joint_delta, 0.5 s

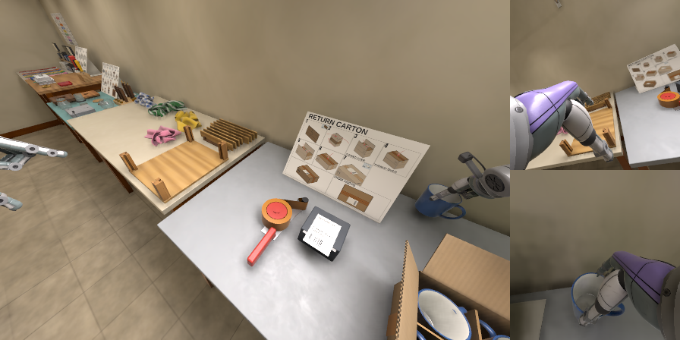R joints 88 62 -73 59 54 -46 78, 615 -564 909, 30 16 -94, 47 -88 0, 56, tips 14 -2 126, 16 93 127, 6 45 63, -10 42 56. L joints 103 126 -78 116 145 -42 -46, 339 444 1122, 35 -28 -89, -87 24 -42, 66, tips 15 9 124, 15 -100 126, 6 -43 74, -10 -40 66. Torso joints 447. Base. Head 7 41. Camera 163 11 1339, 75 10 -66, 13 -99 0

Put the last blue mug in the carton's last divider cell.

R635554507598540353438485t503537500i501463498m500500500r500501499 L501501502500501498500500t500500500i500497499m500500500r500500500 T499
